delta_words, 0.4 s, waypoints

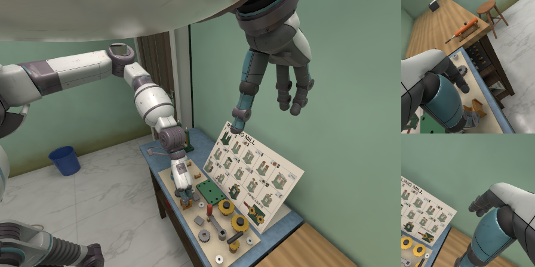R 122 158 303, 0 100 0, 83 0 55, 119, tips 21 -14 152, 30 130 154, 6 130 155. L -82 635 478, 0 100 0, -47 0 88, 25, tips 21 -26 153, 22 -90 155, 9 -54 92. Camera 721, -1 56 83, 100 1 0

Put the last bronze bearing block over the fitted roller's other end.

R up 1 tipaway 0 L down 33 tipaway 0 open 1t500500500i500500500m500500500
